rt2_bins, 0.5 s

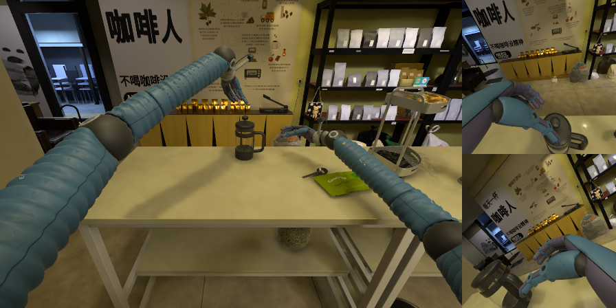R 1039 -257 1150, 22 96 -18, 97 -22 0, 55, tips 15 6 144, 23 76 142, 6 76 142, -11 78 137. L 1047 -47 1311, 21 -48 -85, -91 -42 1, 65, tips 15 -2 143, 23 -82 142, 6 -82 142, -10 -82 138. Camera 95 -3 1510, 89 0 -45, 0 -100 0

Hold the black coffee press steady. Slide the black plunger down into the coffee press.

1 128 128 128 128 128 128 134 128 128 128 128 128 128 128 128 128 128 128 128 128 128 128 128 128 128 112 128 128 128 128 128 128 128 128 128 128 128 128
